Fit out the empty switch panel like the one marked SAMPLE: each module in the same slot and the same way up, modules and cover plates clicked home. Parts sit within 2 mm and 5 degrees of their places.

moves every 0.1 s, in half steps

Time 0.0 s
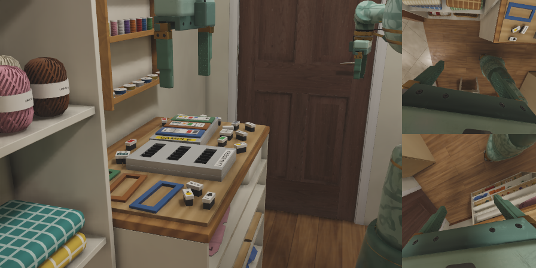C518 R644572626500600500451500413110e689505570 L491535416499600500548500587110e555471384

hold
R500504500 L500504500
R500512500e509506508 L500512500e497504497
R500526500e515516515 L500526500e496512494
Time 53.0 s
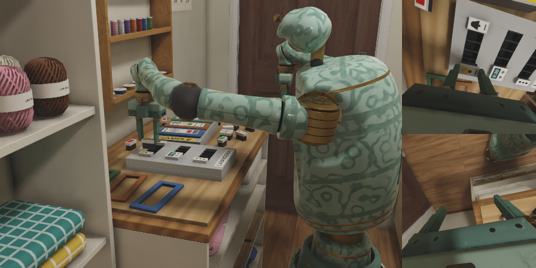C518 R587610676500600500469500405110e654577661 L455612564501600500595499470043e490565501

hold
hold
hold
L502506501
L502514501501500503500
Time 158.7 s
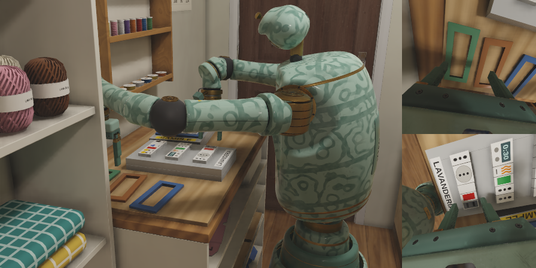C518 R504613569497599490405500531052e520565645 L423617529501600500595499469094e479569483

R504496506520498494500 L464510517
R503498503510498498500 L484504506
L495500502
hold
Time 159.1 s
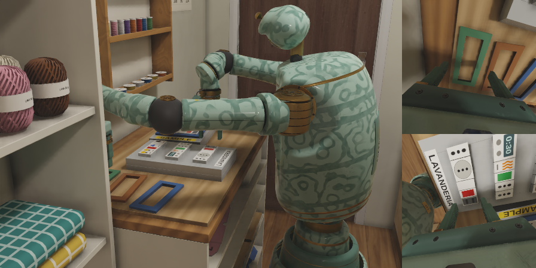C518 R505612570500600500405500530052e519560641 L419619531500600500595500469094e477570490

hold
hold
hold
L501518498
L503538497
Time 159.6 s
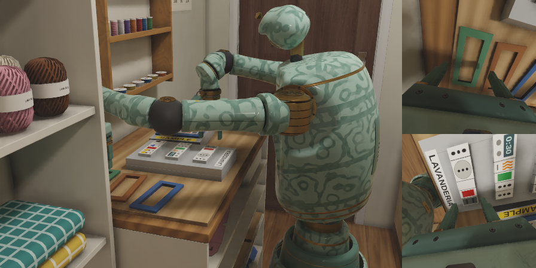C518 R505612570500600500405500530052e519560641 L419621531500600500595500469094e477571489

L503546499
L501542498e497516497
L502536501
L501526498
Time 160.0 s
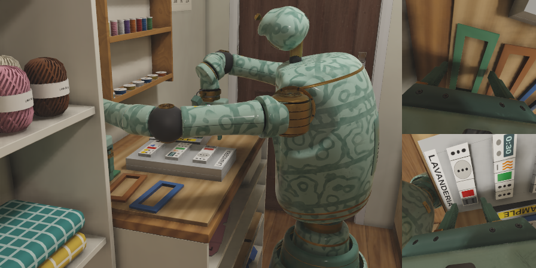C518 R505612570500600500405500530052e519561641 L419629531500600500595500469094e477575488

L502516501
L502508501500500500460
L502504501500500500460
L500502500500500500460
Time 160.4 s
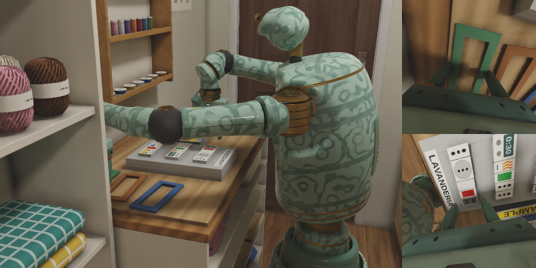C518 R505612570500600500405500530052e519560641 L419632531500600500595500469079e477576489

L501500498500500500490
L501498498500500500490
L501482498500500500490
L500460500
L502440501
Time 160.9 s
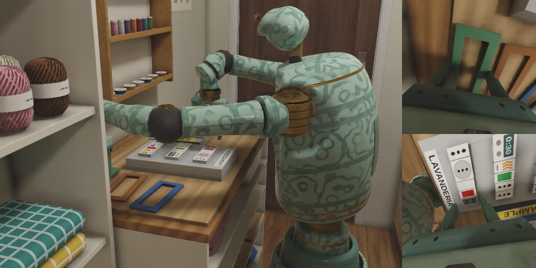C518 R505612570500600500405500530052e519561641 L418628530500600500595500469079e477575488

L505436504
L514446513
L528462530
L549474552
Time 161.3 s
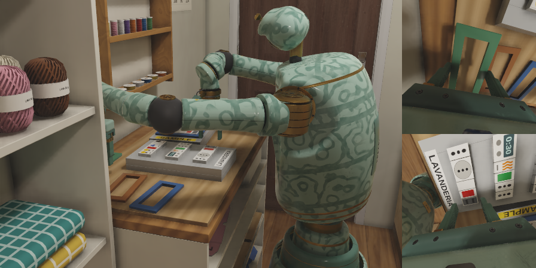C518 R505612570500600500405500530052e519561641 L421617533500600500595500469079e477569488

L568480573
L582486588
L589492596
L591498596e498480534
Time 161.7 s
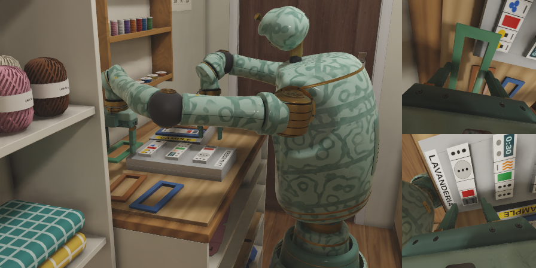C518 R505612570500600500405500530052e519561641 L437614551500600499595500469079e477566491

L590504594
L583508586
L570510574
L549506552
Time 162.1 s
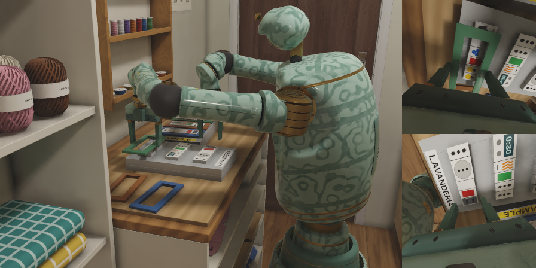C518 R505612570500600500405500530052e519561641 L454616569500600499595500469079e477563501

L530504531
L516502513
L505500504
hold
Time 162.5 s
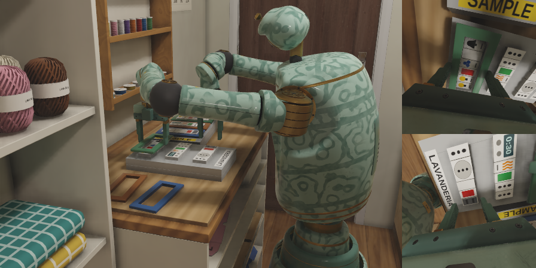C518 R505612570500600500405500530052e519560641 L458617573500600500595500469079e477563504

hold
L500502500502498486500
L498506499502498475500
L496510498501500478500
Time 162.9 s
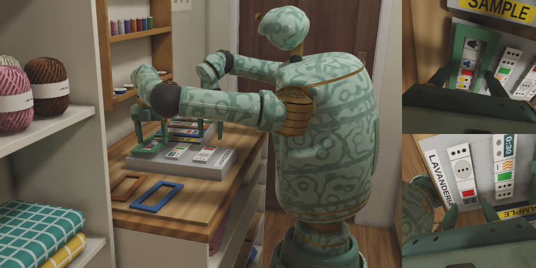C518 R505612570500600500405500530052e519560641 L458617573510600500595491470079e476564505

L501510498500500489500
L506506501
L508502501
L506502501500500504500
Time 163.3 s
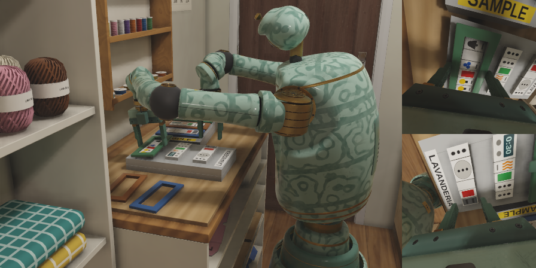C518 R505612570500600500405500530052e519560641 L458619573514599500594487470079e476566505

L506502501500500509500
L504506500501500513500
L504508502499500517500
L503512499500498515500
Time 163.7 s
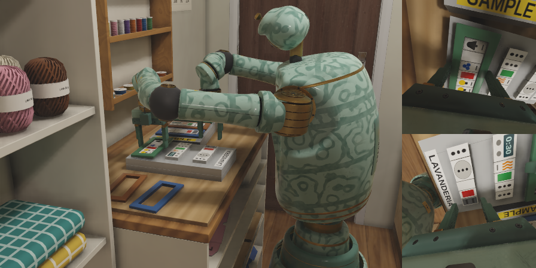C518 R505612570500600500405500530052e519561641 L458620573504600500595496469079e476566504

L501512498500498509500
hold
hold
hold
L500510500
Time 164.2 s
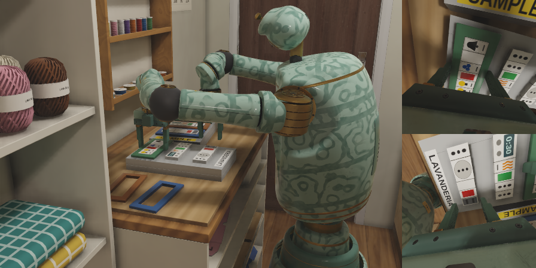C518 R505612570500600500405500530052e519561641 L458621573500600500595500469079e476566503

L500516500
L500524500
L501530498
hold
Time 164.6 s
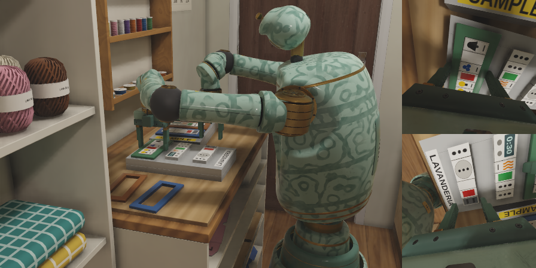C518 R505612570500600500405500530052e519561641 L458622573500600501595500470079e476567503

L501526498500500500500
L501512498
L501496498
L503494499
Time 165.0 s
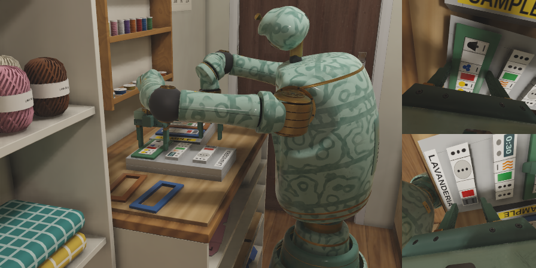C518 R505612570500600500405500530052e519561641 L458622573500600501595501470079e476566503

hold
hold
hold
R508498517 L503496499498500499510
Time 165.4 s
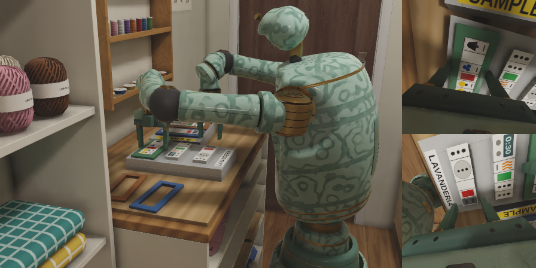C518 R505612570500600500405500530052e519560641 L458622573500600501595501470079e476566503

R515496537 L501496498498500499504
R524492565 L502486501
R532492588 L501476498500500500511
R536494607 L504474482500502500500
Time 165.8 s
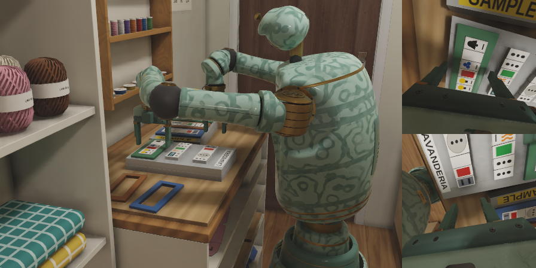C518 R510611585499600499405500530052e524560654 L458618572500600501595501470094e476565503

R538500613 L508480462
R538504604 L511484430500502500500
R532508588 L513488405500502500500
R521506562503500499500 L517492385498504499500
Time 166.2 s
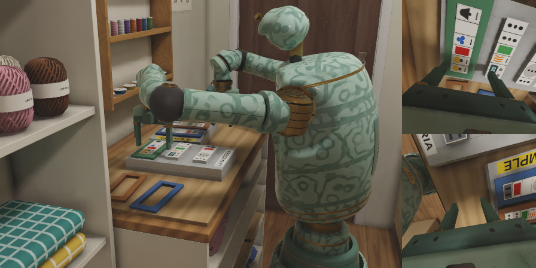C518 R517612606500600499405500530052e538563673 L460615557499600501595501468094e478563489

R515504537 L518496377498504499500
R507502518 L520500374499504497500
L520504374499504497500
L520508374498506499500
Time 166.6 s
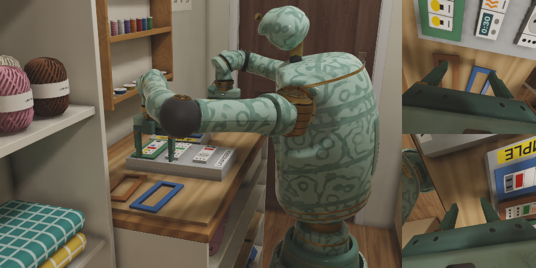C518 R518612609500600500405500530052e543564677 L464616531500600501594501465094e486564465

L519512375
L516512387498504499500
L515512406
L510508432498502499500
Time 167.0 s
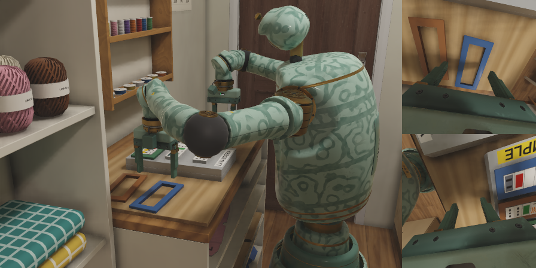C518 R518612609500600500405500530052e543564677 L467618509499600501593501462094e500568446

L507506459498502499500
L504502482
hold
hold
hold
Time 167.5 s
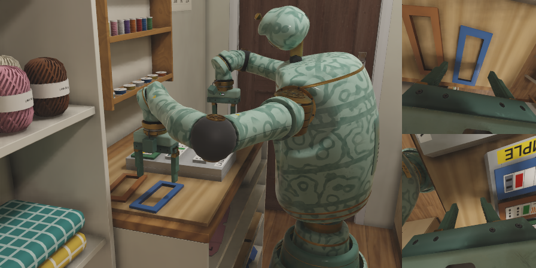C518 R518612609500600500405500530052e543564677 L468619505500600500592500462094e504569443

L502520501
L502538501
L502546501
L502542501
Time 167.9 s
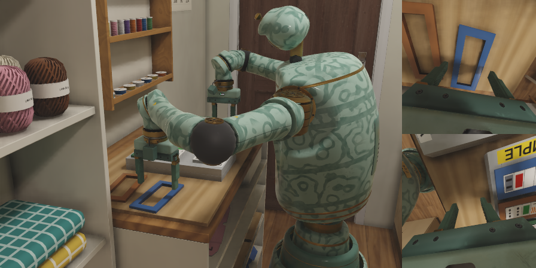C518 R518612609500600500405500530052e543564677 L468625506500600500592500462094e503572443

L503536499
L503528499
L500518500
L500508500
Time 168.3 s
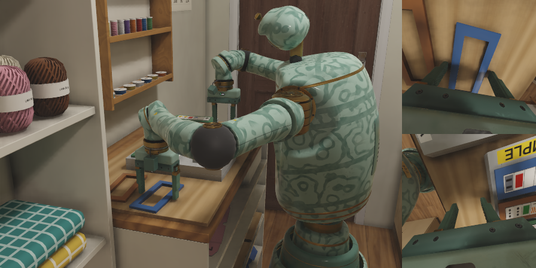C518 R518612609500600500405500530052e543564677 L468632505500600500592500462094e503574443

L500502500
hold
hold
L502498501500500500460
L502498501500500500460
